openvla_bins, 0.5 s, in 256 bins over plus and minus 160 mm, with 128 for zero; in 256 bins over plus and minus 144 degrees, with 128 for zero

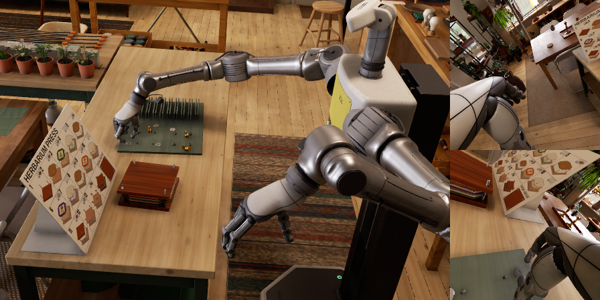R -370 -39 1973, -5 83 55, -69 37 -62, 15, tips 16 29 122, 18 72 124, 7 47 80, -11 44 71. L 65 173 1008, -5 83 56, 96 -10 25, 104, tips 9 10 133, 25 -112 135, 6 -113 135, -11 -113 131. Base. Camera 1107, 6 -83 -55

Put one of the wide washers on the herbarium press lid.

129 139 133 128 128 128 37 128 128 128 128 128 128 128 128 128 128 128 128 128 128 128 128 128 128 255 128 128 128 128 128 128 128 128 128 128 128 128 128 128 128
